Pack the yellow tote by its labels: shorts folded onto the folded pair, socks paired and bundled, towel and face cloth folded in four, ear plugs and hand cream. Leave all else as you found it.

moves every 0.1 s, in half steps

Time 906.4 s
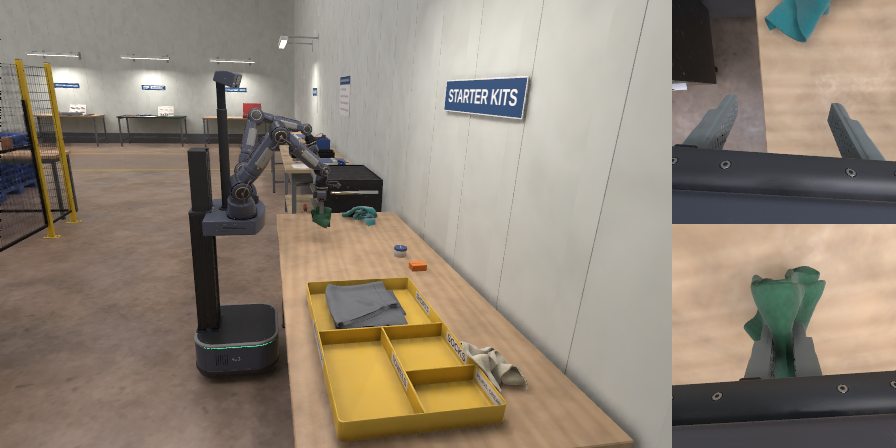C518 R483658792500600500503500400015e431552759 L476614912538593501502500400084e379542894

R523450492500496500500
R523452492500496500500
R521458493500496500500
R515468493500496500500
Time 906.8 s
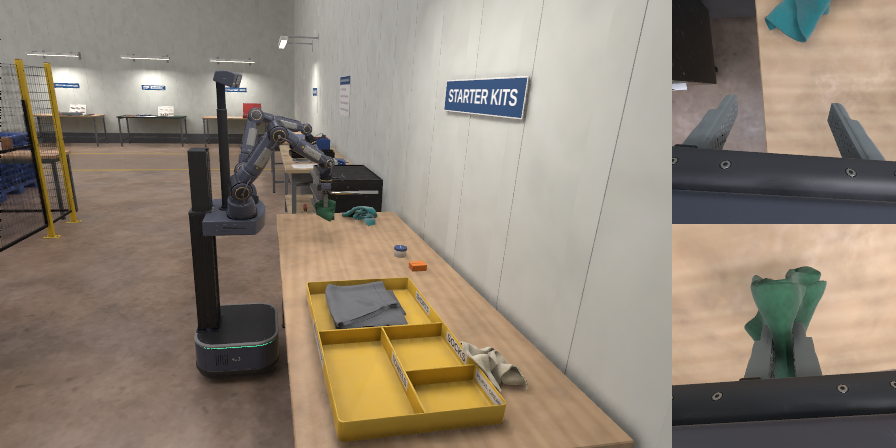C518 R489649790500600500506500400015e429551757 L476614912538593501502500400084e379542894

R509480494
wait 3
R498498500
hold
hold
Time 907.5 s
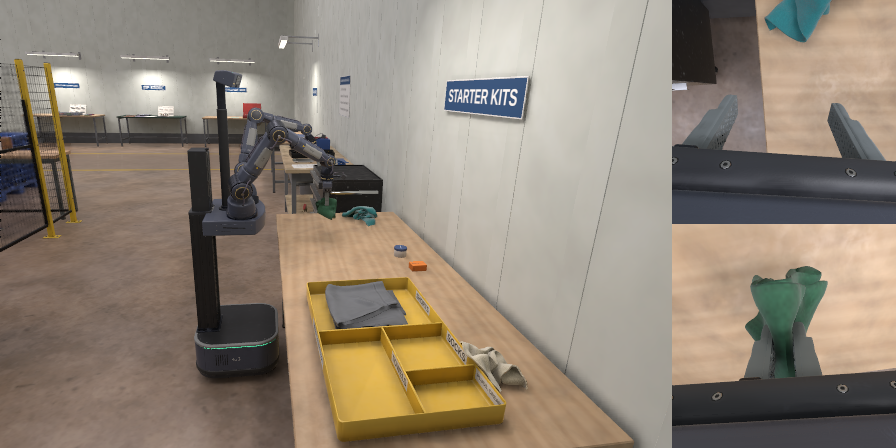C518 R490647790500600500507500400015e429550757 L476614912538593501502500400084e379542894

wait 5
B500498500
B500494500
B500488500
B501484500
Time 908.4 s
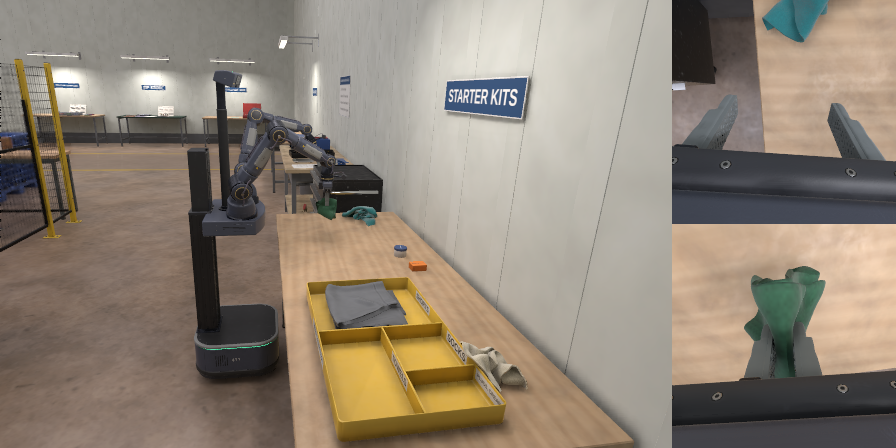C518 R490647788500600500507500400015e430550754 L476614909538593501502500400084e380542891

B501479500
B501475500
B501470500
B501466500
